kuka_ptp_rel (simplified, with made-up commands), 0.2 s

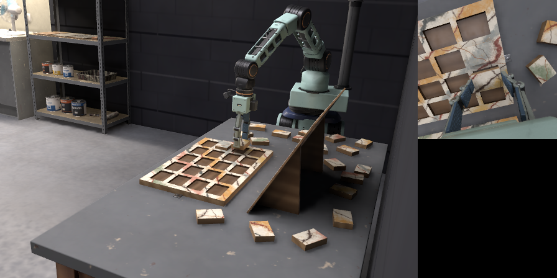R joints 16 51 -10 77 9 53 -110, 582 -228 62, -1 -1 -100, -99 14 1, 74. Torso joints 368. Base. Camera 2089 94 599, -90 -27 -33, -30 95 4

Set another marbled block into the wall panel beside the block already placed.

PTP_REL {A1 0.58, A2 -0.07, A3 0.45, A4 0.69, A5 0.44, A6 -1.01, A7 -0.66}
GRIP(68.2)
